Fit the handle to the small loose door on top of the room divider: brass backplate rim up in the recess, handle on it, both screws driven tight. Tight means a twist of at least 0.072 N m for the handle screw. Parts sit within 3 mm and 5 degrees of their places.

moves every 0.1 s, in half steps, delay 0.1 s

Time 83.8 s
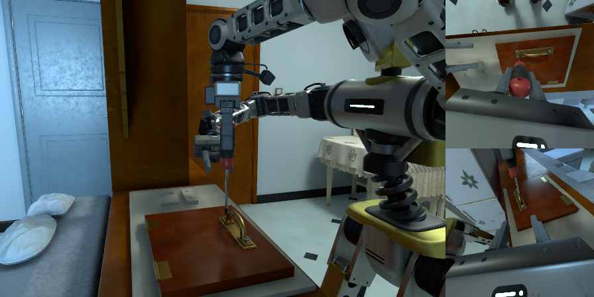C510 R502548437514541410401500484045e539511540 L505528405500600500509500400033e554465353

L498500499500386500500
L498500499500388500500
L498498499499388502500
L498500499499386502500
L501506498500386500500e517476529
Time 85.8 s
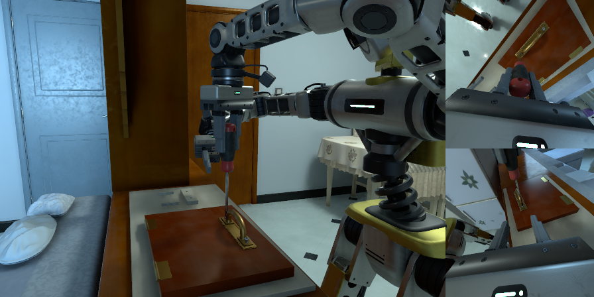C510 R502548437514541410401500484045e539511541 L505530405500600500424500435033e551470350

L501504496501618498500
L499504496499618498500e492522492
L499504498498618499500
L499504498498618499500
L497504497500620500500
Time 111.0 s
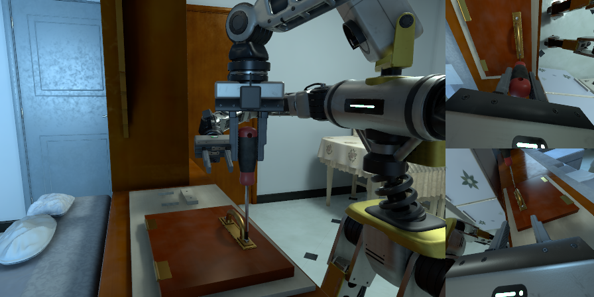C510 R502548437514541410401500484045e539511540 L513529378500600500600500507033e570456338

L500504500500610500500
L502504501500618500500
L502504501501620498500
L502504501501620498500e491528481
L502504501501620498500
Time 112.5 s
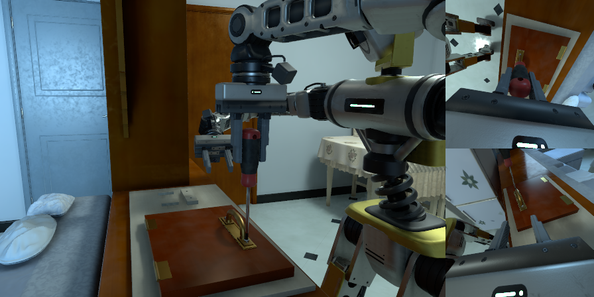C510 R502548437514541410401500484045e539511540 L514529378500600500401500484033e562477325

L501504498501620498500
L499504498501618498500e493520496
L499504498501618498500
L498504499500620500500
L498504499500612500500
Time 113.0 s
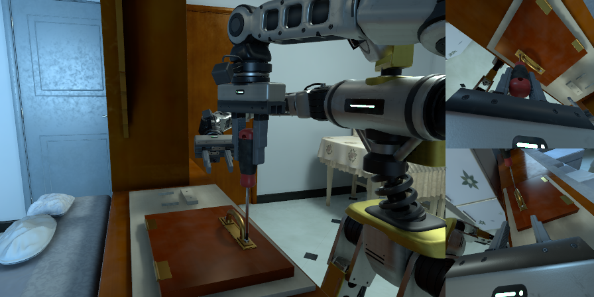C510 R502548437514541410401500484045e539511540 L514530378500600500440500580033e561481324

L498504499500572500500
hold
L500504500500506500500
hold
L500502500500498500500e502494501
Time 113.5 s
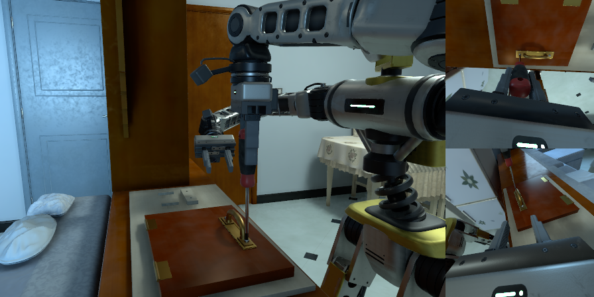C510 R502548437514541410401500484045e539511540 L513530378500600500489500599033e560484324

L500496500500484500500e504488501
L500490500500462500500
L502490501500430500500
L502494499500402500500
L502498501500390500500e510480503
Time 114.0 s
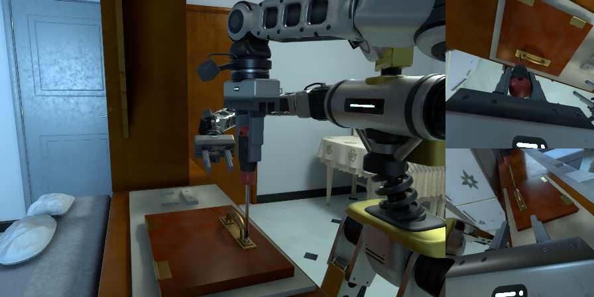C510 R502548437514541410401500484045e539511540 L514528378500600500452500588033e561481324

L502500501500386500500
L501500502500386500500
L501498502499388502500e509478505
L501498502499388502500
L501500502500386500500
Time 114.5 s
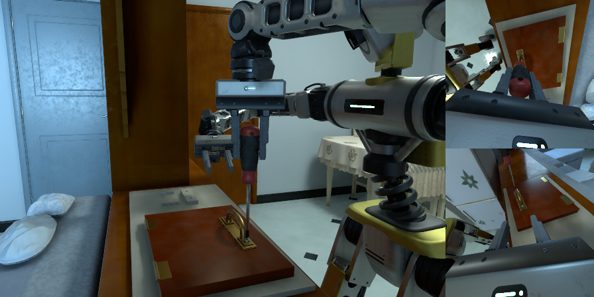C510 R502548437514541410401500484045e539511541 L514528378500600500400500502033e563476325

L499500502500386500500e508476508
L498500501500388500500
L499498502499388502500
L499500502499386502500e510474511
L500500500500386500500
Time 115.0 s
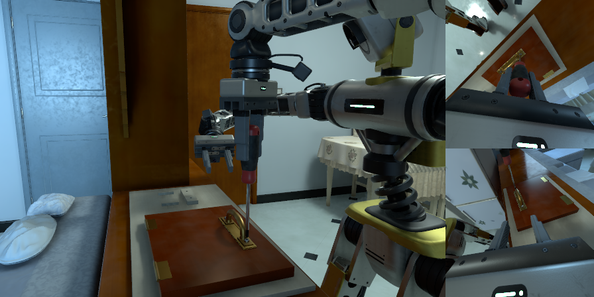C510 R502548437514541410401500484045e539511541 L514528379500600500449500414033e565470328

L498500499500386500500
L498500501500388500500e510472517
L498498501500388500500
L498498499499386502500
L498500499499386502500
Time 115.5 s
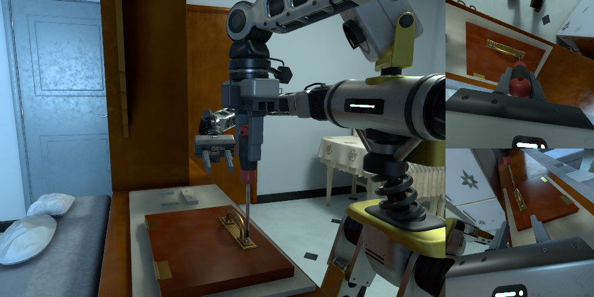C510 R502548437514541410401500484045e539511540 L513528379500600500549500413033e567463332

L499500498500388500500e512470524
L499500498500388500500
L499504498500386500500
L499510498500402500500e502494509
L500510500500482500500e493514488
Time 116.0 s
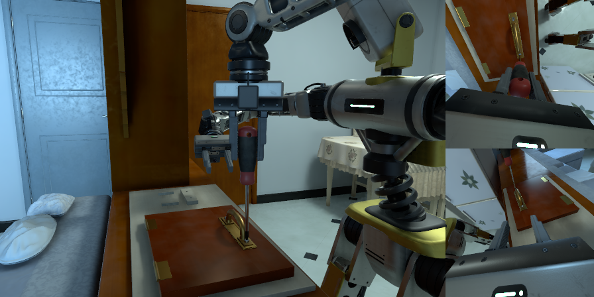C510 R502548437514541410401500484045e539511540 L513529378500600500600500499033e570456338

L499506502500568500500
L501504502500610500500
L502504501500618500500
L502504501502620499500
L502504501501620498500
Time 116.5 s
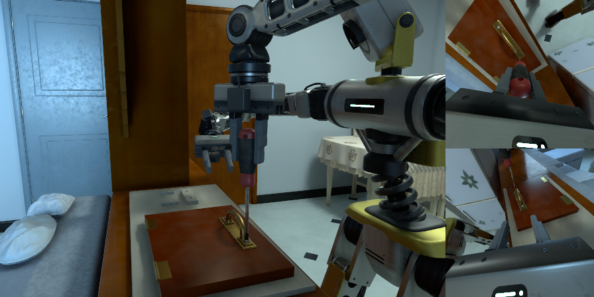C510 R502548437514541410401500484045e539511540 L513530379500600499577500437033e567461333

L502504501501620498500e492526483
L502504501501620498500
L502504499501620498500
L502504499502620499500
L502504499502620499500e494526484
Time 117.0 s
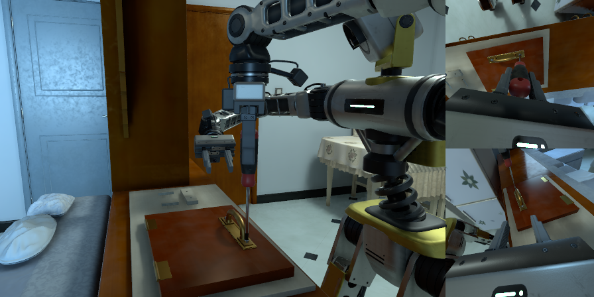C510 R502548437514541410401500484045e539511541 L514530379500600499479499402033e565469329

L502504499500620500500
L502504499500620500500
L501504498501620498500
L501504496501620498500e494522492
L501504496501620498500e499510496
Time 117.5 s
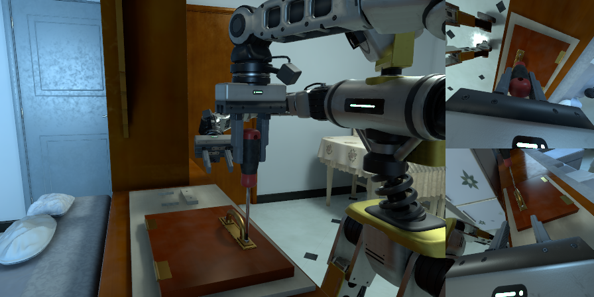C510 R502548437514541410401500484045e539511541 L514530378500600500404500473033e563476325

L501504498501620498500
L499504498501620498500
L499504498501620498500e493520494
L499504498501620498500
L498504499500620500500
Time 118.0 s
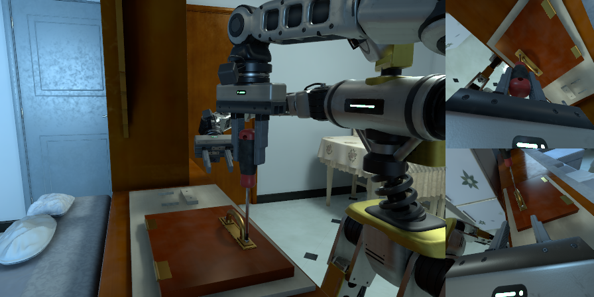C510 R502548437514541410401500484045e539511541 L514530378500600500432500573033e562480324

L498504499500612500500
L498504499500570500500
L500504500500528500500
hold
hold
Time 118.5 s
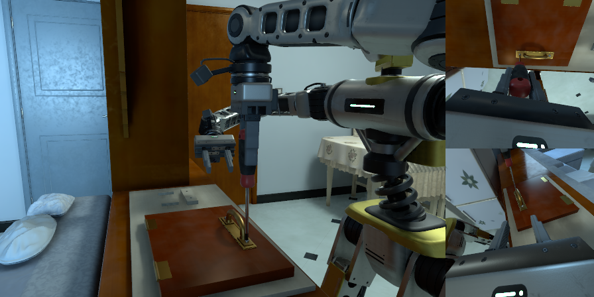C510 R502548437514541410401500484045e539511540 L513530378500600500489500599033e560484324

L500496500500482500500e504490501
L500490500500460500500
L501490498500430500500
L502494499500404500500
L502498501500390500500e510478503
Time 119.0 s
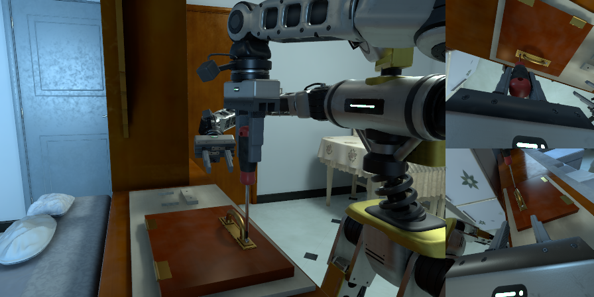C510 R502548437514541410401500484045e539511540 L514528378500600500452500588033e561481324

L502500501500386500500
L501500502500386500500
L501500502499388502500e509478505
L501498502499388502500
L501498502500386500500
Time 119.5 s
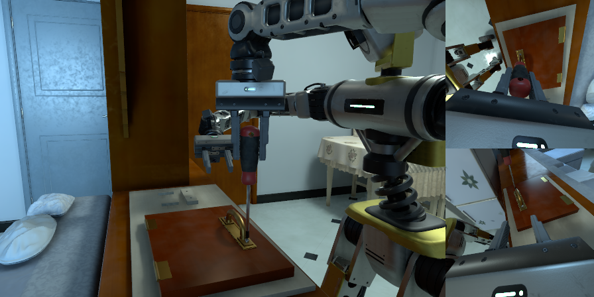C510 R502548437514541410401500484045e539511541 L514528378500600500400500502033e563476325

L499500502502386501500e508476508
L498500501499386502500
L499498502500388500500
L499500502500388500500
L499500502500386500500e510472515
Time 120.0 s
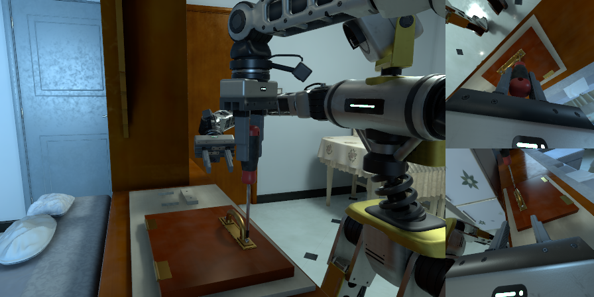C510 R502548437514541410401500484045e539511541 L514528379500600500449500414033e565470328

L498500499500386500500
L498498501499386502500
L498498499499388502500
L498498499500388500500e511470520
L498500499500386500500
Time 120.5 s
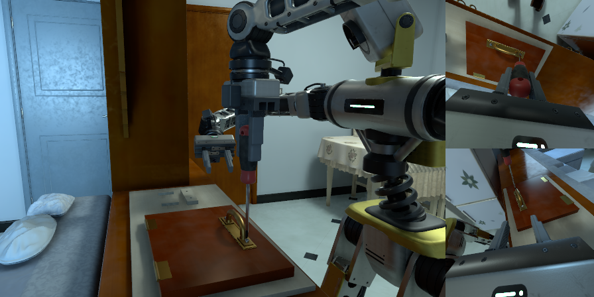C510 R502548437514541410401500484045e539511540 L514528379500600500549500413033e567463331

L498500499500386500500
L499500498500388500500
L499506498500388500500
L499512498500402500500e501492511
L500510500500482500500e494510492
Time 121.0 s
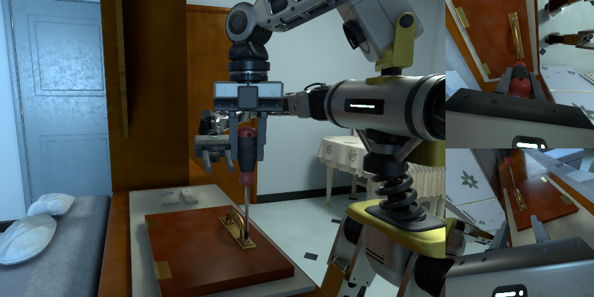C510 R502548437514541410401500484045e539511540 L513529378500600500600500499033e570456337

L499504502500568500500
L501504502500610500500
L502504501500618500500
L502504501502620501500
L502504501502620499500
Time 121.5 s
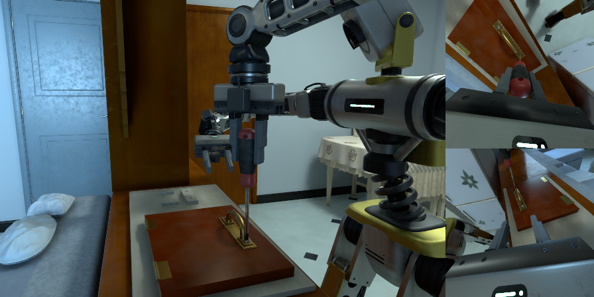C510 R502548437514541410401500484045e539511540 L513530379500600499577500437033e567461333

L502504501501620498500e490528483
L502504501500620500500
L502504499500620500500
L502504499502620499500
L502504499501620498500e493526486
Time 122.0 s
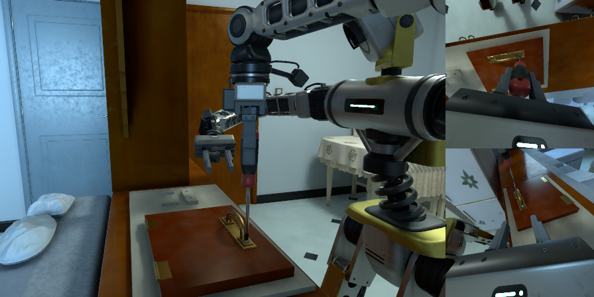C510 R502548437514541410401500484045e539511540 L514530379500600499480499402033e565469328

L502504499501620498500
L502504499501620498500
L501504496501620498500e494522490
L501504498501622498500
L501504498501620498500e495516495
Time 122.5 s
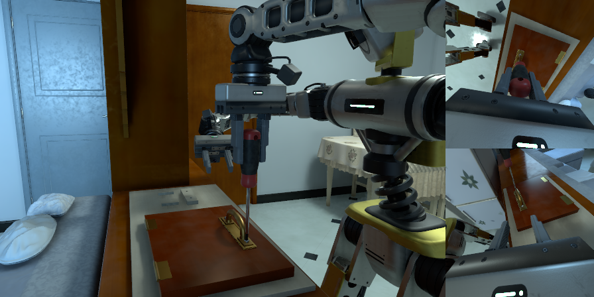C510 R502548437514541410401500484045e539511541 L514530378499600500404499473033e563475325

L501504498501620498500
L499504498501620498500e496518493
L499504498501620498500
L499504498501620498500
L499504498501620498500
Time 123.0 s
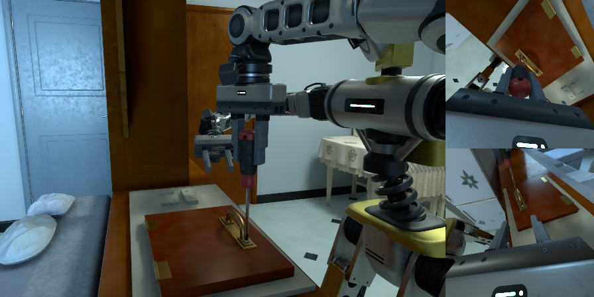C510 R502548437514541410401500484045e539511541 L514530378500600500432500573033e562479324

L498504499501612498500e494516498
L498504499500572500500
L500504500500528500500
hold
hold
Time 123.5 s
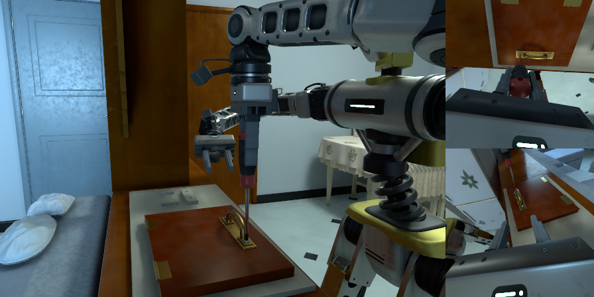C510 R502548437514541410401500484045e539511540 L513530378500600500489500599033e560483324

L501496498500484500500
L501490498500462500500
L502490499500430500500
L504496501500402500500
L502498501500390500500e507478504
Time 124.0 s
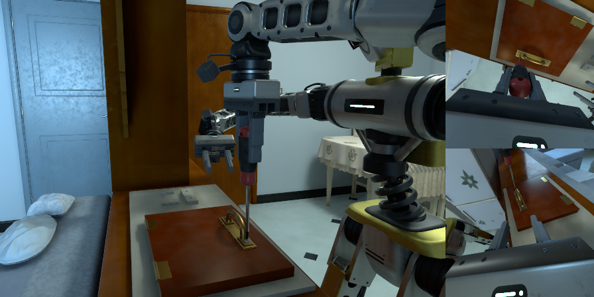C510 R502548437514541410401500484045e539511540 L514529378500600500452500588033e561481324

L499498502500388500500
L501498502499386502500
L501500502499386502500
L502500501502388501500e511476507
L502500501502388501500
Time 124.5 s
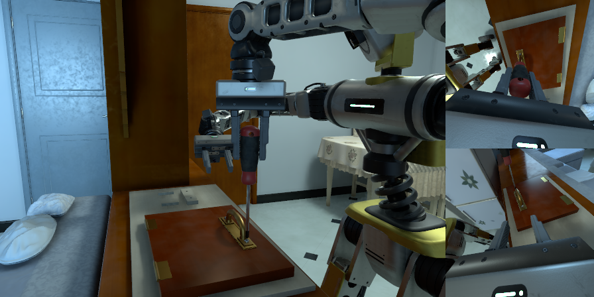C510 R502548437514541410401500484045e539511540 L514528378500600500400500502033e563476325

L499498502500386500500
L499500502500386500500
L499500502500386500500e507474512
L499498502500388500500
L498498501500388500500
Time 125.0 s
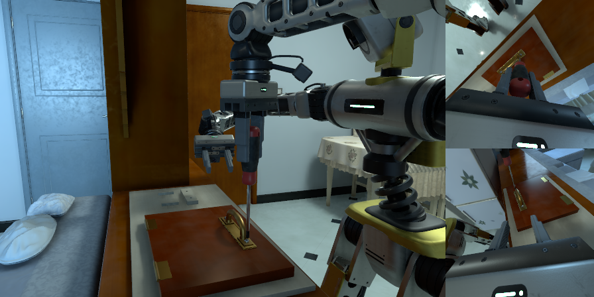C510 R502548437514541410401500484045e539511541 L514528378500600500449500414033e565470327

L498500501500386500500
L498500501499386502500e509470519
L498500499498388499500
L498498499500388500500
L498500499500386500500e511470522
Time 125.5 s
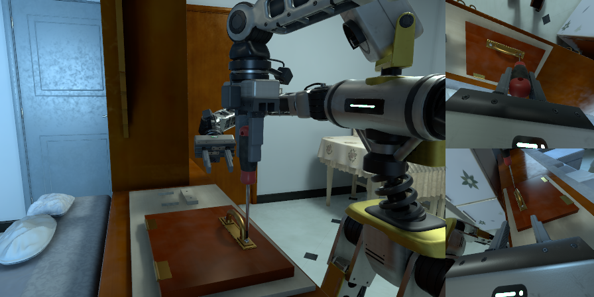C510 R502548437514541410401500484045e539511540 L513528379500600500549500413033e567463332

L499500498500386500500
L499500498500388500500
L499506498500388500500
L498510499500402500500e501492511
L500508500500482500500e494512492
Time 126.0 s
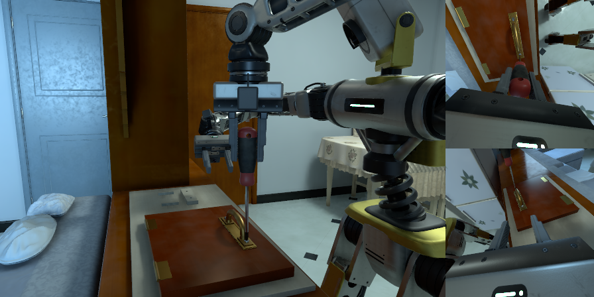C510 R502548437514541410401500484045e539511540 L513529378500600500600500499033e570456338

L500506500500568500500
L502504501500610500500
L501504502500618500500
L502504501500620500500
L502504501500620500500
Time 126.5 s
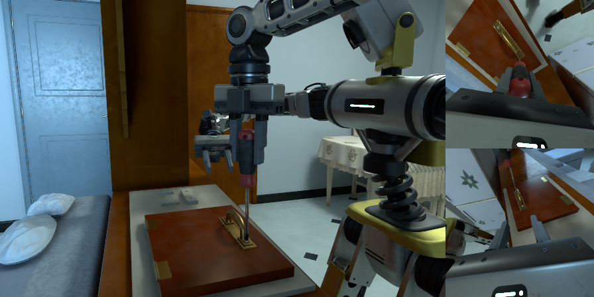C510 R502548437514541410401500484045e539511540 L513530379500600499577500436033e567461333

L502504501502620499500e491528481
L502504501501622498500
L502504501500622500500
L502504499502620499500
L502504499502620499500e493526486
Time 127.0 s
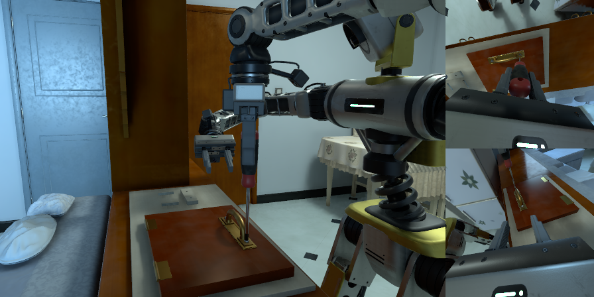C510 R502548437514541410401500484045e539511540 L514530379500600499477499403033e565469329

L502504499501620498500
L502504499501620498500
L501504496501620498500
L501504496501620498500e494524490
L501504498501620498500e497512495
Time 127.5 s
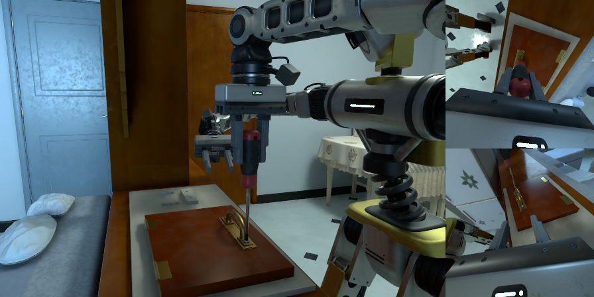C510 R502548437514541410401500484045e539511540 L514530378500600500403499476033e563476325

L501504498501620498500
L499504498501620498500e495518495
L499504498501622498500
L499504498501614498500
L500504500500572500500
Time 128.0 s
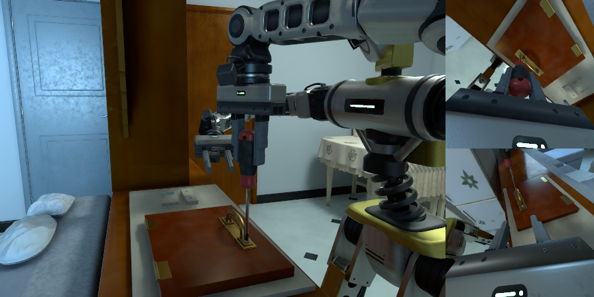C510 R502548437514541410401500484045e539511540 L514530378500600500434500575033e562480324

L500504500500530500500
hold
hold
hold
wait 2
L500504500500540500500
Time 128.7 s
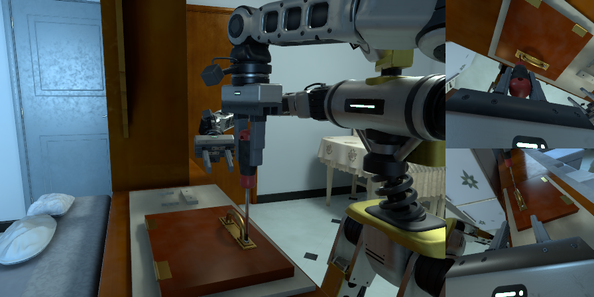C510 R502548437514541410401500484045e539511541 L514530378500600500450500587033e561482324

L500504500500570500500e496510499
L500504500500554500500
hold
hold
hold
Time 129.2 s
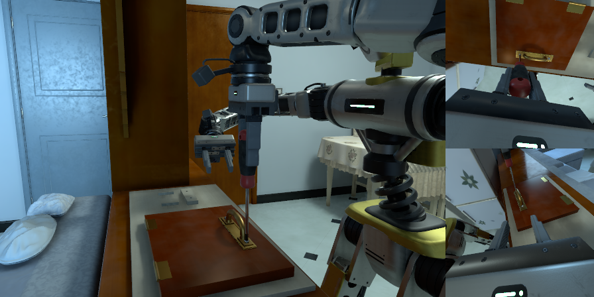C510 R502548437514541410401500484045e539511541 L513530378500600500480500598033e561483324

L500504500500506500500
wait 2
R499480502 L500496500500488500500
R500458506 L500488500500470500500
R502444509 L501476502500458500500
R502440509 L500470506500452500500
R502436507 L498468508500452500500e503472513
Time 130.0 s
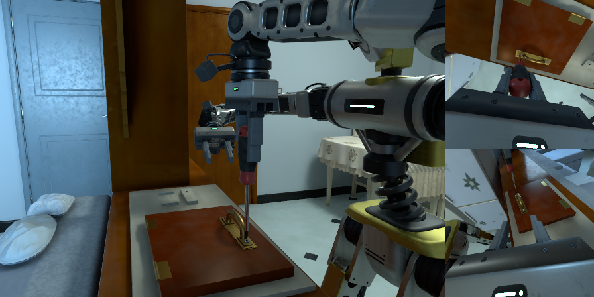C510 R502540438514541410401500484045e541509542 L514528378500600500462500592033e561481324

R502438507 L498468508500452500500e505470514
R501442504506498502500 L498468508500452500500
R499448498514494504500 L499472510501454498500
R497464489522490504500e467476477 L499486520505462495500
R496480482528488505500 L498502531513468491500
